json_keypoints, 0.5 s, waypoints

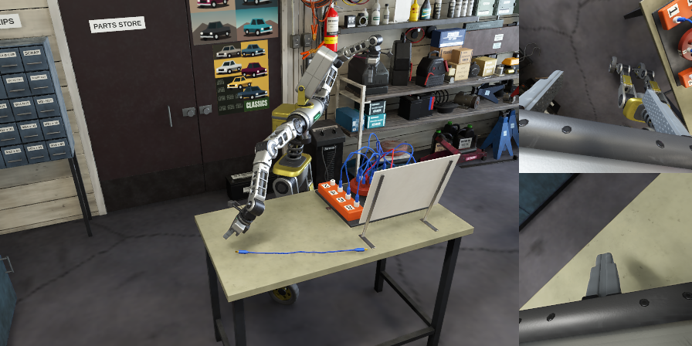R -35 -793 80, -64 -15 -76, -20 98 -3, 0. L 325 360 522, 0 0 -100, 0 -100 0, 110. Base. Camera 768 -2093 1151, -39 80 -45, 91 42 -4
{"right": {"points": [41.7, -774.7, 170.6, -32.7, -802.8, 80.3, -36.8, -783.3, 79.7]}, "left": {"points": [324.8, 360.1, 641.7, 325.0, 295.0, 521.7, 324.8, 425.0, 521.6]}, "base": [0.0, 0.0, 0.000]}

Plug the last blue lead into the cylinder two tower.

{"right": {"points": [64.1, -766.4, 169.8, -7.3, -819.6, 83.9, -23.1, -761.8, 82.2]}, "left": {"points": [325.4, 359.5, 641.7, 325.5, 294.5, 521.7, 325.4, 424.5, 521.7]}, "base": [-0.3, 0.0, 0.000]}
